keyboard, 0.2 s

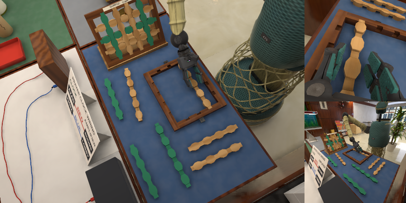R 145 995 541, 33 64 -70, -90 0 -43, 50. Camera 1036, -7 91 40, 100 7 0

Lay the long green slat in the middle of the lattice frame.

> r14 s3
